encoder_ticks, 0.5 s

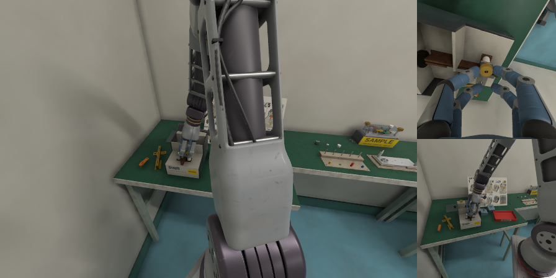R joints 38 23 124 30 36 161, 685 -217 928, 20 22 -96, -73 69 0, 20, tips 18 -18 147, 18 18 147, -18 16 146, -18 -16 146. Torso joints 403. Base. Head -50 37. Camera 270 123 1388, 51 -62 -60, -77 -64 0
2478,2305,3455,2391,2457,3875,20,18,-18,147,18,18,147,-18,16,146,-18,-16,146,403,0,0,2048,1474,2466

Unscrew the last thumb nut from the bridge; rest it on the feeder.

2443,2364,3347,2192,2646,3371,3,19,-5,142,18,0,140,-18,2,140,-18,-2,140,403,0,0,2048,1475,2466
